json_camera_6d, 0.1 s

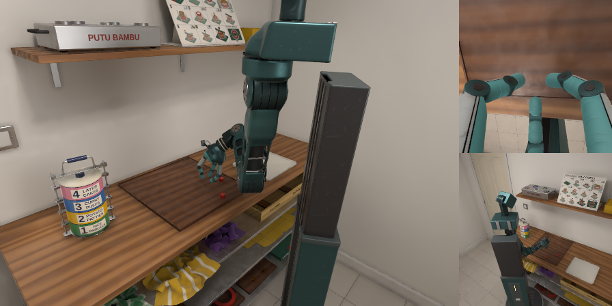R -94 104 1265, -30 85 42, 93 16 35, 32, tips 0 -25 153, 21 12 153, -21 12 152. Base. Camera 760, 4 -91 -42
{"arm": {"position": [-0.094, 0.104, 1.265], "rotation": [-0.229, -0.498, 0.837, 0.925, 0.156, 0.346], "gripper": 0.032, "thumb": [0.000, -0.025, 0.153], "index": [0.021, 0.012, 0.153], "middle": [-0.021, 0.012, 0.152]}, "base": [0.000, 0.000, 0.000]}

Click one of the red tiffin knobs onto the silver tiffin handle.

{"arm": {"position": [-0.052, 0.124, 1.288], "rotation": [-0.240, -0.461, 0.854, 0.930, 0.144, 0.339], "gripper": 0.032, "thumb": [0.000, -0.025, 0.153], "index": [0.021, 0.012, 0.153], "middle": [-0.021, 0.012, 0.152]}, "base": [0.000, 0.000, 0.000]}
